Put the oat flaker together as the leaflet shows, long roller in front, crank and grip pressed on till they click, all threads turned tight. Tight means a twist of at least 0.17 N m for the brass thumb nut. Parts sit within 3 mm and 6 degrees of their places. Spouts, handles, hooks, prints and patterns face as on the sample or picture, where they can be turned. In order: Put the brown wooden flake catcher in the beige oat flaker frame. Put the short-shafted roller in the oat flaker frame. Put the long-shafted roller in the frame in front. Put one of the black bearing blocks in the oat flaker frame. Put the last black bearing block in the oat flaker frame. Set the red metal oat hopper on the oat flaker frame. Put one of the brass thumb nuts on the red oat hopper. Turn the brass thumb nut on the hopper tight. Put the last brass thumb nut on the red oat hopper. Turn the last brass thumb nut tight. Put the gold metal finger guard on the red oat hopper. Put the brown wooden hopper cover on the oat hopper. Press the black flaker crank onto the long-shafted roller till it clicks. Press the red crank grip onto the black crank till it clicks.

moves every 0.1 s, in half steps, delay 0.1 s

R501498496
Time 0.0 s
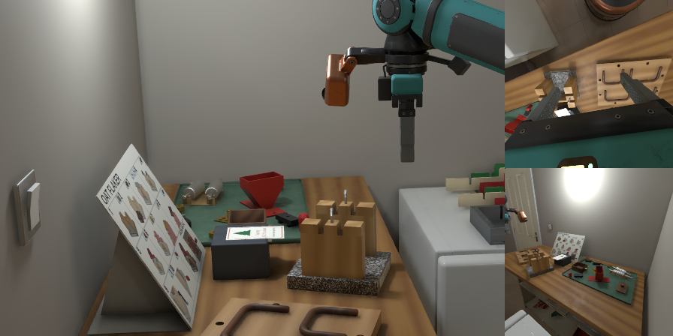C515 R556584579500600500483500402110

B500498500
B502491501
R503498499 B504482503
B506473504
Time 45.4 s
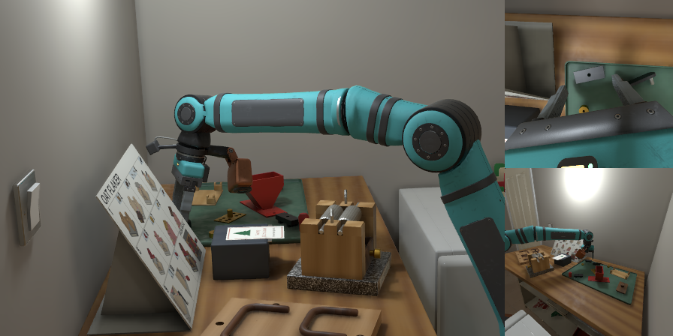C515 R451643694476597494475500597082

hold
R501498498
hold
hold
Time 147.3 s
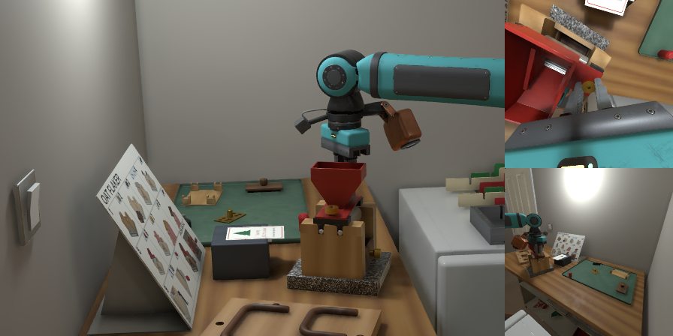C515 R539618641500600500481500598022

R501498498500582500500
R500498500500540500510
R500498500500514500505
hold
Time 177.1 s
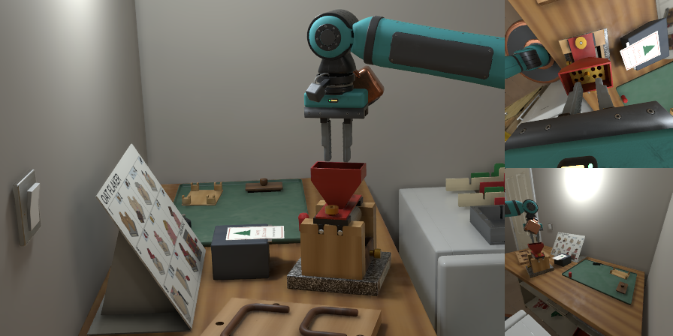C515 R533596630500600501405500530025

R476524626500470500500
R474536634500468500500
R474538636500466500500
R473540638502466501500
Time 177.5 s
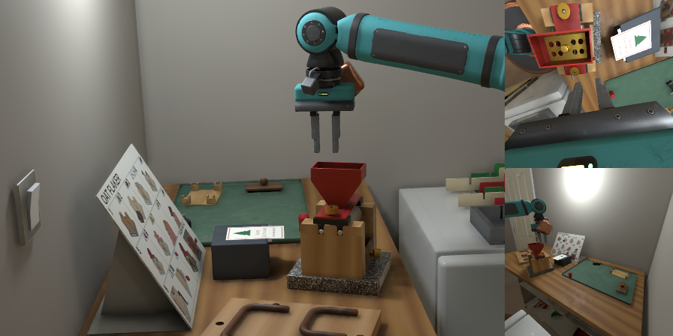C515 R529599650500600501401500514025

R473538638502466501500
R473536638502466501500
R473532638502466501500
R470528639502466501500
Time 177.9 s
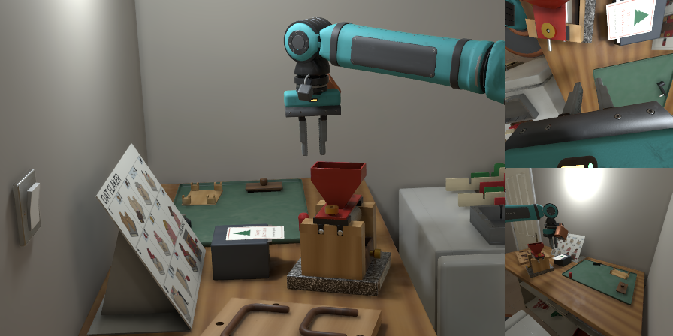C515 R524606672500600500400500495025

R470526639502466501500
R472522640501466498516
R472520640500466500500
R472520640500466500500
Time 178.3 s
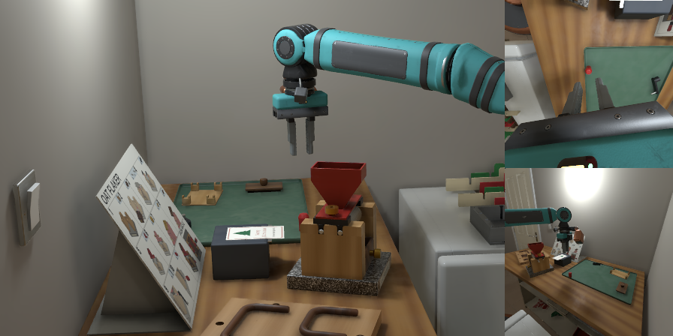C515 R519610694500600500403500476041

R472520640502468501500
R472520640502468501500
R473520638502468501500
R471524637500466500500
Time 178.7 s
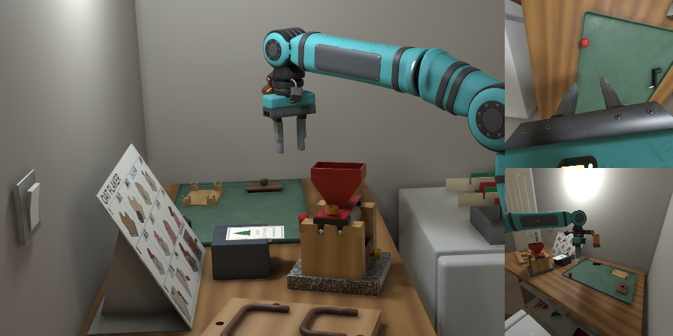C515 R515613717500600500409500459041

R472530635500466500500
R472538635500466500500
R473544631502466501500
R474552630502466501500
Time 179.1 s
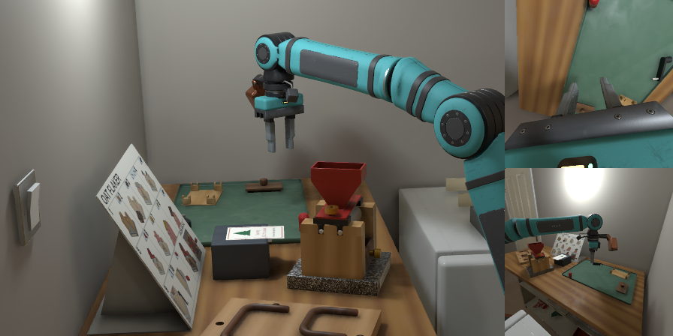C515 R510619739500600500418500442041

R475556628502466501500
R473560627500468500500
R474562625500468500500
R476562626500468500500
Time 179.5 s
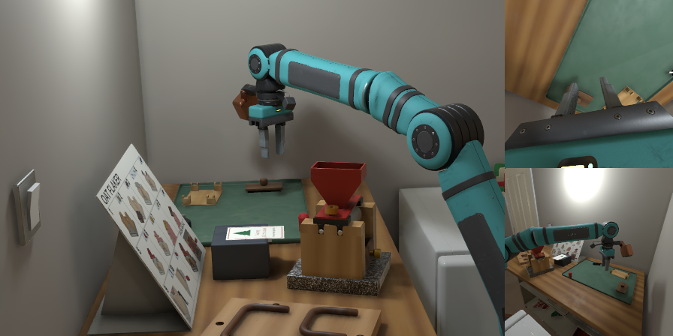C515 R506628760500600500430500428041

R476562626500466500500
R477558618502468501500
R483544586502476501500
hold
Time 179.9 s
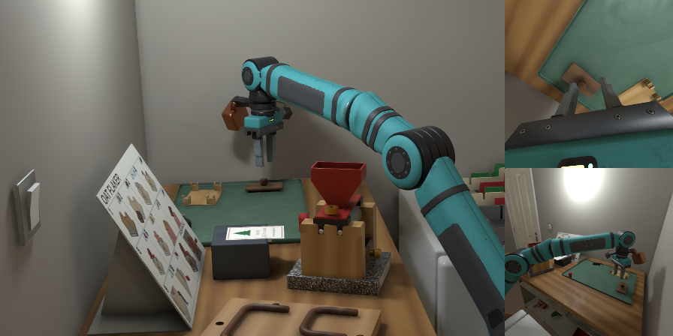C515 R502638780500600500444500417041

R499504514
hold
R503498499500500500500
hold
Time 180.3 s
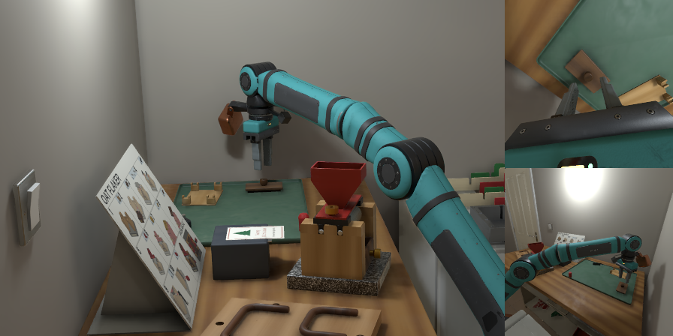C515 R501640784500600500448500415041

R501506498
R503522499
R502540501
R503552499
